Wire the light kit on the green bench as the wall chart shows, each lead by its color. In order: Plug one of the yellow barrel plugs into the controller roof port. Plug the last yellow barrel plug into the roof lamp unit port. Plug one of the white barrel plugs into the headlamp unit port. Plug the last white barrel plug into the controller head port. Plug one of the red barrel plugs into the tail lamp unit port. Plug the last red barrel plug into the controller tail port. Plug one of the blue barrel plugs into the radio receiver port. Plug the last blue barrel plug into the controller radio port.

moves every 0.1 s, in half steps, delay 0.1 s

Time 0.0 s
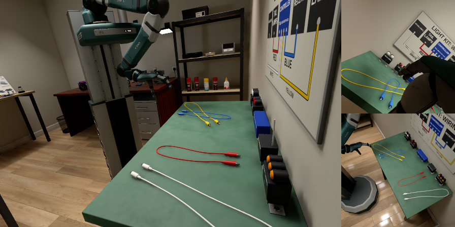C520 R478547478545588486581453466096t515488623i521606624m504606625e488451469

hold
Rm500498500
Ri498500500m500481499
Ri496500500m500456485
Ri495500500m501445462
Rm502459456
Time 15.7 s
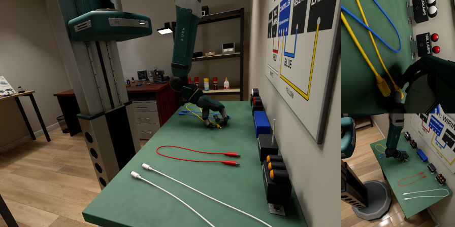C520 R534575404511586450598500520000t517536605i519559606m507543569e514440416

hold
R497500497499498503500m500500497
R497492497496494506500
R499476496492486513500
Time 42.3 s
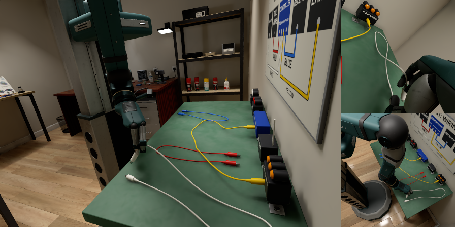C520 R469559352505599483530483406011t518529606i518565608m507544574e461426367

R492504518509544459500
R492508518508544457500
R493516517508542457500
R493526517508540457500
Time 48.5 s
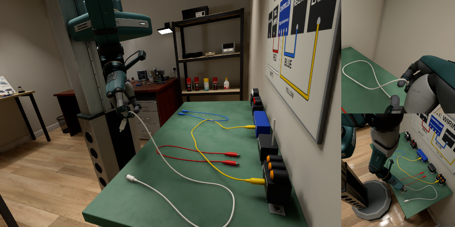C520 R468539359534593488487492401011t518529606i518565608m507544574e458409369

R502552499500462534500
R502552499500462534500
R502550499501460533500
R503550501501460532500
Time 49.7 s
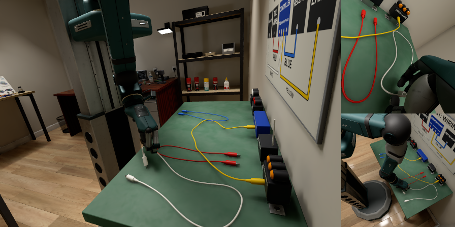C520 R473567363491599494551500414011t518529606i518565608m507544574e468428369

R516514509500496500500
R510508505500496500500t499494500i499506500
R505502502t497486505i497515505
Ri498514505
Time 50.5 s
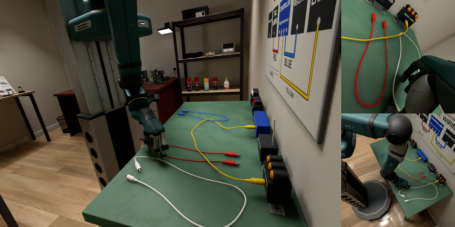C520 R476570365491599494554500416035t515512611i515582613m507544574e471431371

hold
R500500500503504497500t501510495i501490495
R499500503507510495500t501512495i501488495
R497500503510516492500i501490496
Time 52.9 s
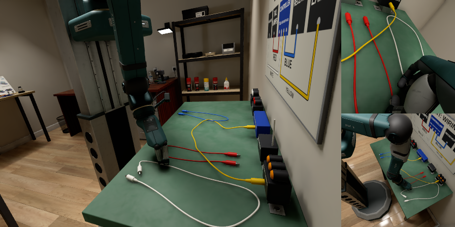C520 R483575362507598517525514404010t517529607i518564608m506544574e472432371

R514500493500498500500
R509494495
R504484499500498500500
R494470502495492504500
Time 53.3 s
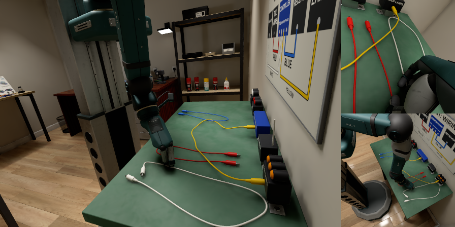C520 R486574360507598517528514405011t517529607i517566608m506544574e474431372

R486462503490484508500i500499500
R475472502481472513500
R468488505473460518500
R464496507469456522500
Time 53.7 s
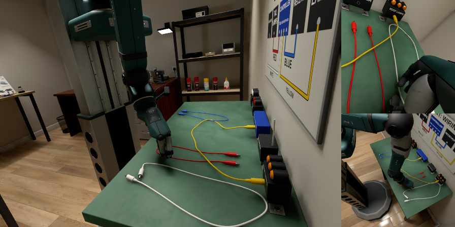C520 R483568361500600509539509408011t517529607i517566608m506544574e473425372

R462498507468458524500
R460500508469458526500
R462498507470460528500
R464498507470464528500
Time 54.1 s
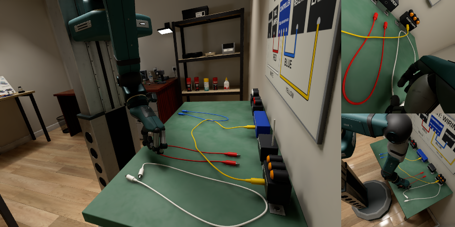C520 R474567361483597483566498425011t517529607i517566608m506544574e470429370

R468500505473470525500
R476500504480478520500
R484500502488486513500
R492500501494494506500
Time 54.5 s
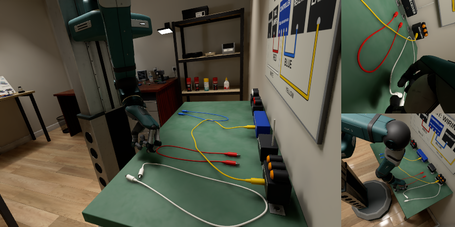C520 R467566361473588460581499442011t517529607i517566608m506544574e467435369

hold
hold
R498500484505506496500
R497498467509512495500
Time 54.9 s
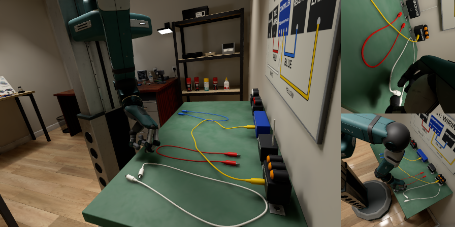C520 R466566361471586457583500444011t517529607i517566608m506544574e467436369

R496498459508516493500
R497498461508514493500
R498498477505508496500
R499498492
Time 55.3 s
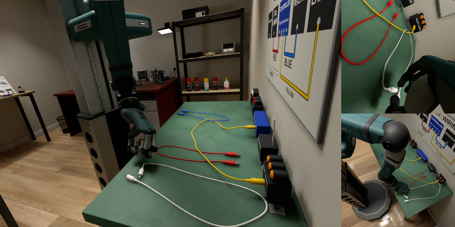C520 R466566354471589465577500436011t517529607i517566608m506544574e464432368

hold
hold
R501502497497496503500
R502506493491492505500
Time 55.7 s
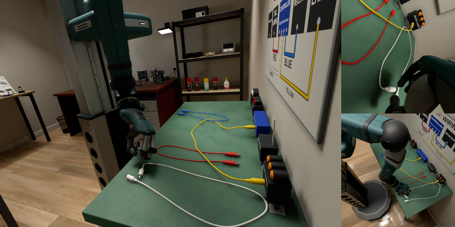C520 R466566353471589466576500435011t517529607i517566608m506544574e463431367

R503512486484486510500
R504514482479480514500
R505516477476478515500
R505518477476480515500
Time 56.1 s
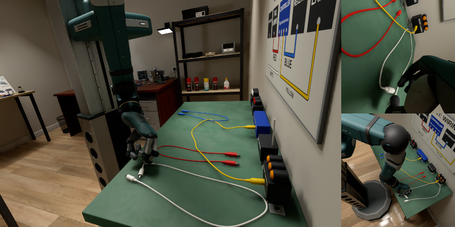C520 R466568350469583454582499443011t517529607i517566608m506544574e464436368

R505526483481486513500
R503532490488490508500
R501526497
R500516500i500499499
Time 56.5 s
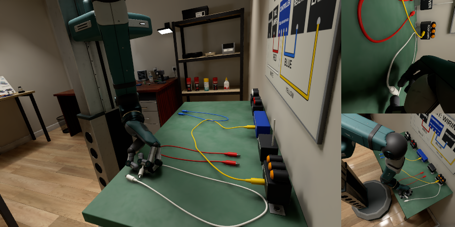C520 R467573345468573440588500453011t517529607i517566608m506544574e464445369

R498508501505504496500t501503499i501496499m500500499
R496508501511508494500t501507497i501492497m500500497
R494508502518514491500t502512495i502489495
R492506503523518487500t502512495i502488495m500500497
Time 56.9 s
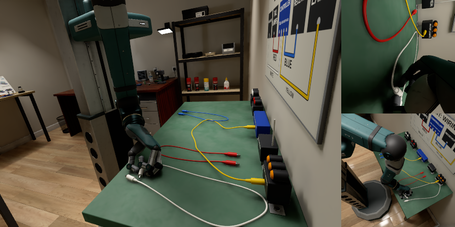C520 R467574345468575442587499451007t517531605i518564606m506544573e464446369

R492504503519518489500t502510497i502491497m500500497
R494504502514512493500t502509497m500500497
R496506501508506497500i501491497m500500497
R498506501t502513493i502486493m500500497
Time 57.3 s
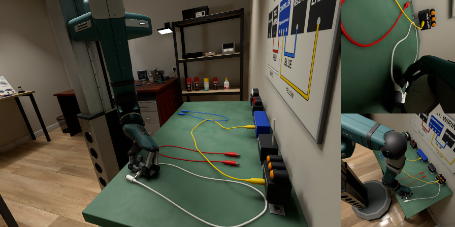C520 R466575346469584456581499442000t518537604i519560605m506544569e462441368

Rt502514492i502485492m500500497
Rt502516491i503483491m500500497
Rm500500497
Rt502517490i501483491m500501498
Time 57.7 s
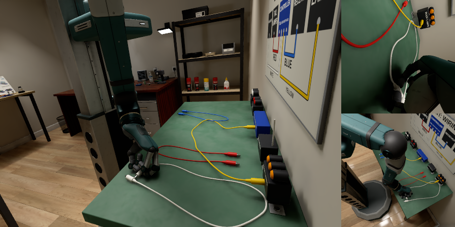C520 R466574345469584456581499441000t518537605i520559606m506544565e462441368

Rm500501498
hold
R496504501
R496496501
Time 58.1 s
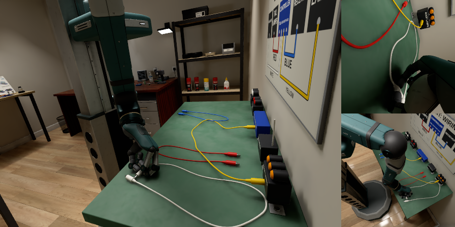C520 R466574346469585457581499441000t517537605i520559606m506545563e462441368

R499480509
R505460519503496501500t503516490i502484490
R517456543504488505500t502512493i501488493m500501499
R531468574505476509500t502508496i501491495
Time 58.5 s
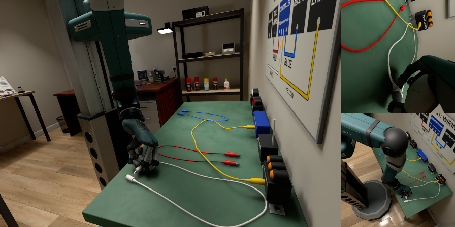C520 R467570348469585457581500442000t517537606i520559607m506545563e463436368

R539480597504468511500t502510494i502490494
R543484602505466513500t502512493i502488493
R543484603507462513500t502514491i502486491m500500501
R543484603507460513500t502516490i502485490
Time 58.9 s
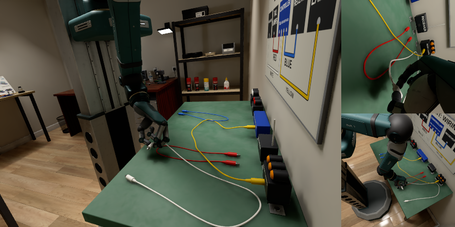C520 R474564366472584454591509460001t518536606i520559607m506546562e475432373

R545486603504458511500t503518489i504483489
R548486604504454511500
R550486603504452511500t502519488i504482488
R554488597502450512500
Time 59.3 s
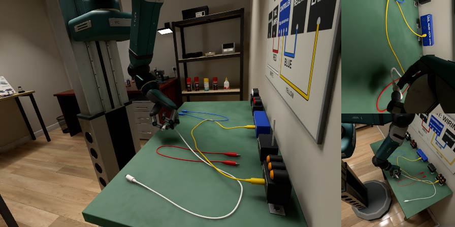C520 R484561388479583448598519491001t519536606i518559607m506546563e493430385

R559492594502448512500
R564496590502448512500
R570498588500448513500
R573498586500448513500
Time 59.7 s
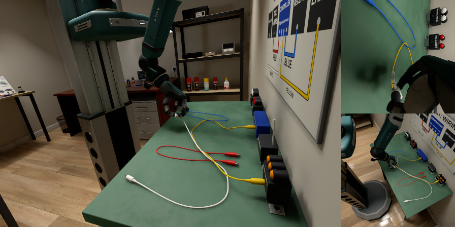C520 R496559407492582444592528528001t519536606i518558607m506546563e509426406

R578500587500452511500
R580500586500454511500
R580500586498456511500
R580500586498458511500
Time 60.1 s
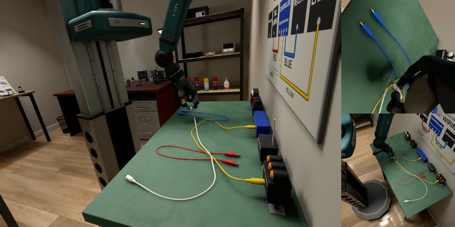C520 R513559424506581442573536558001t519536606i518558607m506546563e518420429

R582502581498462511500
R590502572497466510500
R595504564495472510500
R600504553495476510500
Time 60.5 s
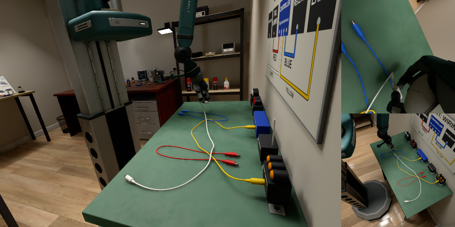C520 R531559440516580443550543575001t519536606i518558607m506546563e519415447

R605506543495480510500
R608508534495484510500
R602512525497488510500
R595516515496490508500
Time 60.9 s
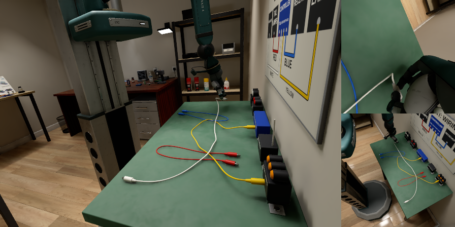C520 R554560449518580443534550580001t519536606i518558607m506546563e519417454

R579520506
R558524496500500500500
R537522491500502500500
R523514492500502500500
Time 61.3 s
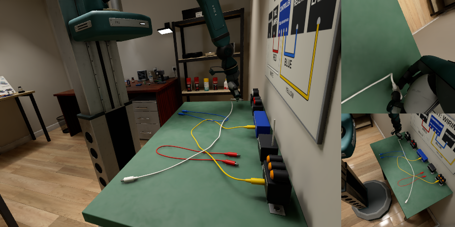C520 R571565450517580442529552580001t519536606i518558607m506546563e520426454

R511508496t501518488i504483489
R504504499t500514491i503487492m500500499
Rt499510494i502490495
Rt499509495i502491496
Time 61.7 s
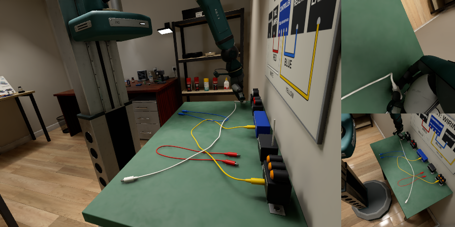C520 R574567449517580442529552580001t519536606i518558607m506546562e521430453

hold
R500498500499498498500i502491495m500500501
R502498499499496496500
R506498498497492491500
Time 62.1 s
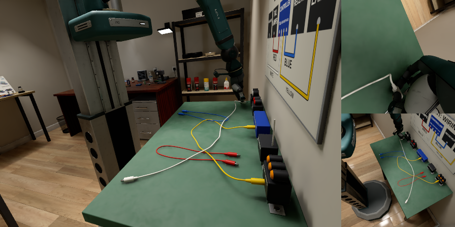C520 R574567449518579442529552580001t517536606i519559608m506546562e521430453

R509498497495486487500
R511498496496488489500
R511498496498494494500
R509500497
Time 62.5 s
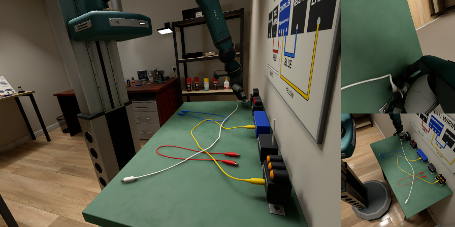C520 R576566448528576442527552581001t516536606i520559608m506546563e521430453

R511498496
R515498495t502510495i501489493m500499500
R514498497t502512494i501487492
R512498498t502514492i502485490
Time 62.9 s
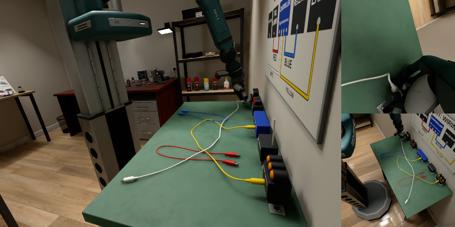C520 R578566448529576442526552581001t517536606i520559608m506546563e521431453

Rt502516490i502484489
Rt502518489i501483488
Rt502519488i503482487
hold
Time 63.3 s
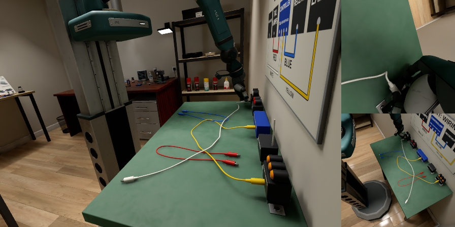C520 R579566448529576441526552581001t518536606i519558607m506545563e521431453

R504498499t501520487
R499498503
R494500506500498500500t501521485i503484490
R488500508
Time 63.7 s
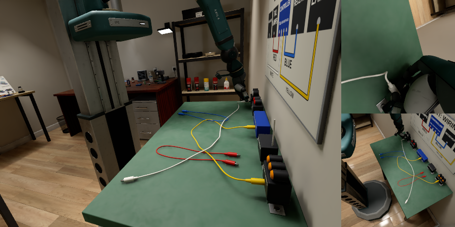C520 R579566447529576441527552581001t519535608i519556606m506545563e521431452

R487500505t502514491i502488493
Rt499496503i499503504m500500503
Rt499500503i499499504m500499512
Rt500499501i499502502m500499511
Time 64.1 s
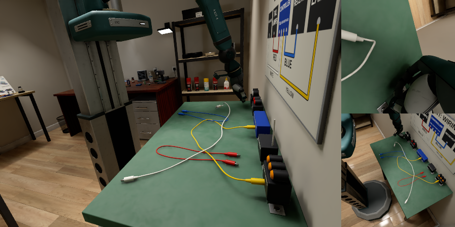C520 R577566448529576442526552581000t518542604i520552605m506545563e521430453

Rt501509495i501493496m500500505
R498500501t503517489i503486490m500500497
Rt503518488i504484489m500500497
R500500500t502513492i502488493m500500497
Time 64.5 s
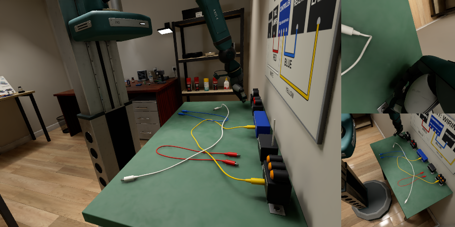C520 R577566449529576442526552581000t518542605i519552606m506544571e521430453

Rt501509495i501492496m500500497
Rt501504497i501497498m500500497
Rt500499499i498501500m500500497
Rt500499500i497502501m500500497
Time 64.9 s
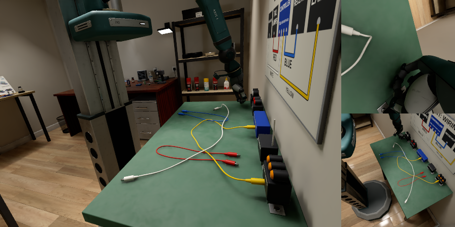C520 R577566449529576442526552581000t518542605i523551606m506544567e521430453

Rm500501498
Rm500501500
R497498499502504499500t500499500i500501500m500500502
R494494500506512498500t500494502i499506501m500499505
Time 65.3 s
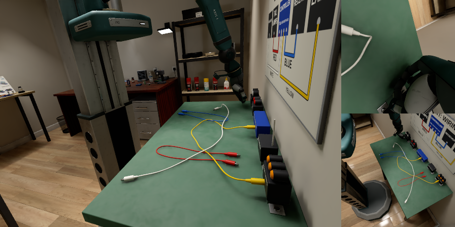C520 R577566449529576442526552581000t518541606i520553607m506544565e521430453

R485486501511524494500t500489501i498511501m500499507
R477480502516538492500t500488501i498511500m500500506
R470476500524548489500t500492501m500500505
R467476501528554490500t500497500
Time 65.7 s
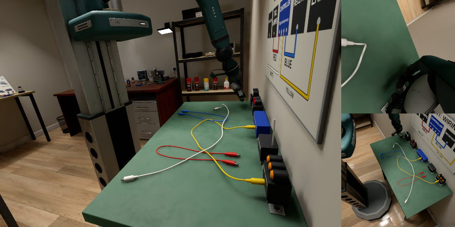C520 R573564449522579443542545579007t517531607i518563608m506543572e520426453

R465478502530558489500t500500499
R464482500532558489500i500499500
R464488500534556488500
R464494500534554488500
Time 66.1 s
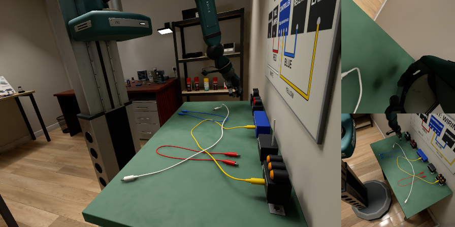C520 R565559450508590456575524561011t518528606i518566608m506543575e520419452

R464498500536554487500
R466500500536554487500
R466500500538554488500
R464502500540552488500
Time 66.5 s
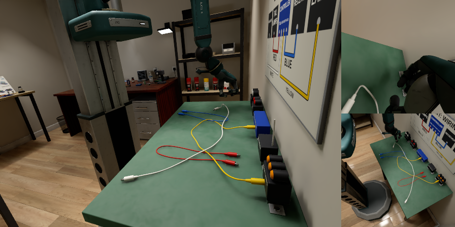C520 R558559451503598479596503529010t518529606i518565608m506543575e520418450

R462504501540550488500
R462504501542550487500
R462506501543550484500
R462514501543548484500
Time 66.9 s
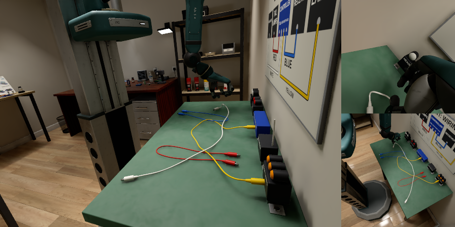C520 R550559452510599507599491490010t517529606i518565608m506543575e520422448

R463520503546546486500
R461526503546544486500
R463530503546542486500
R467530503544538486500
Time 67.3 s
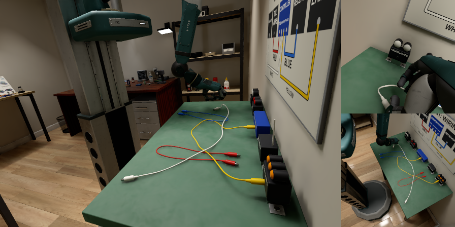C520 R542563454527590533588491453010t517529606i518565608m506543575e521433447

R474524503535528490500
R481516500523518494500
R489508500511510496500
hold
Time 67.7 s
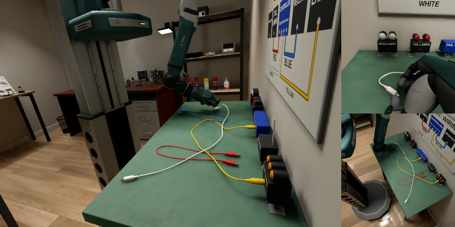C520 R537567455543577548575499434010t517529606i518565608m506543575e520445446

hold
R502500499500500500500
R511504500
R520508503499498503500
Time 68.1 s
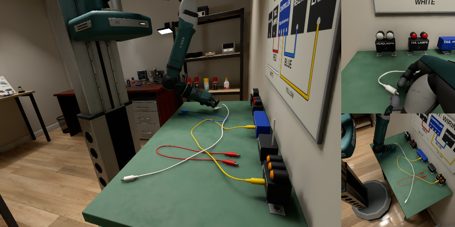C520 R537568455544576548574500433010t517529606i518565608m506543575e520446446

R536512504495496504500
R544518505495494504500
R534526505495496504500
R515528501t500502500
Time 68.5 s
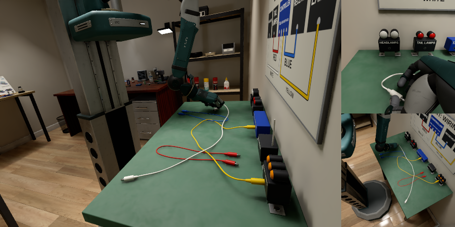C520 R544571456541577548576500435010t517529606i518565608m506543575e520446447

R504522499t500504499i500496499m500500499
R499514498498500501500t500503500i500497500
R499506498494496502500t500504498i500495498m500500498
R499506498492492507500t500509497i501492497m500500497
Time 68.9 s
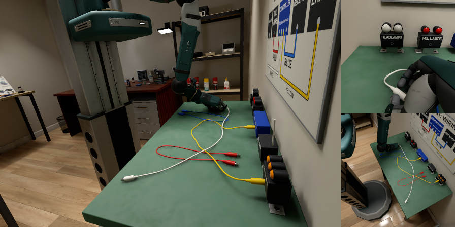C520 R546575456540578548577500436007t518531606i518562607m506543574e519449447

R502504499483486512500t500510496i501491496m500500497
R503502497476478517500t500507498i501495498m500500497
R505502496471472519500t499502500i500498500m500500497
R506502498466466518500t499500501i500500501m500500497
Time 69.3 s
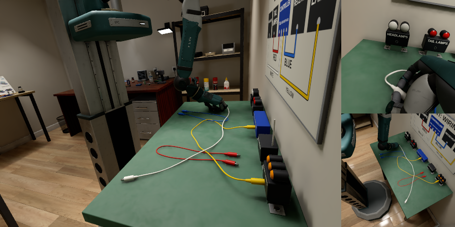C520 R546575456529586541583499444001t519535604i519559606m507543570e520445447

R506502498466462517500m500500497
R506502498467460514500m500500497
R506502498466460512500t499500501i500500501m500501499
R508502499467458508500m500500501
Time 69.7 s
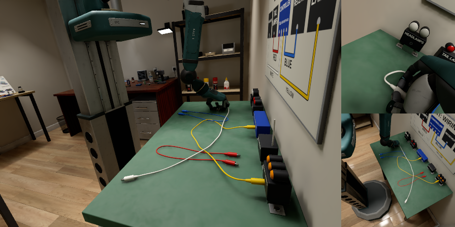C520 R546576454509597523595499468001t519535605i519559606m507544567e521438448

R508502499468456505500m500500503
R508502499469456503500m500500504
R509502501468458501500t499500501
R507502502470456498500m500500503
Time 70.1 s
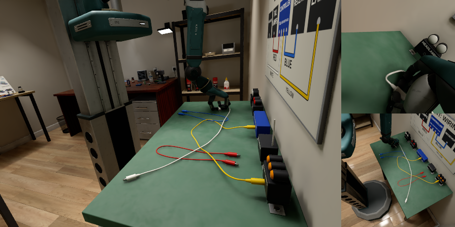C520 R548576453501600501600499499001t518535605i519558606m507544569e521435449

R507502502468456494500t499500501
R505502502468458493500
R504504501469458490500
R504504501468460488500m500500501
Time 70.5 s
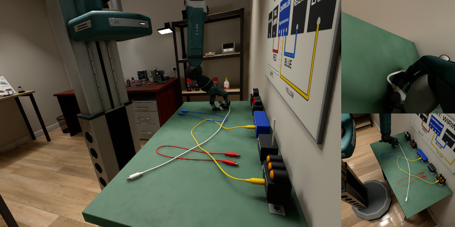C520 R549575452508598479595499531002t518534606i519558607m507544572e521435451

R504504501469464486500
R505504502474468486500
R503504501481478490500
R502504499487486494500
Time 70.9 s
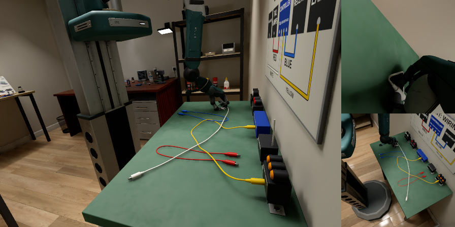C520 R551575452525590463584499555002t517534606i519558606m507543572e520438453

hold
R501506497497498499500
hold
hold
